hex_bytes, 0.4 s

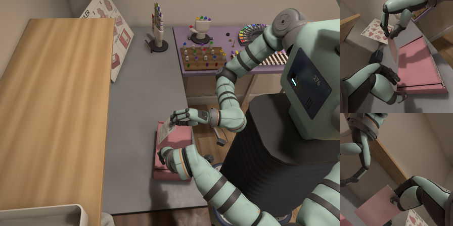R 49 659 495, -82 57 4, -57 -82 1, 0, tips 13 39 102, 17 45 104, 4 46 105. L 35 718 364, 2 100 -4, 55 -5 -84, 28, tips 13 -19 104, 18 -60 105, 3 -60 105. Base. Camera 837, 4 77 63, 100 -5 0

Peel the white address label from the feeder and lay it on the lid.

8016AC7F98057DC7F4FFF800800800800800800800800800800800800800800800A53800800800800800800800800800800800800
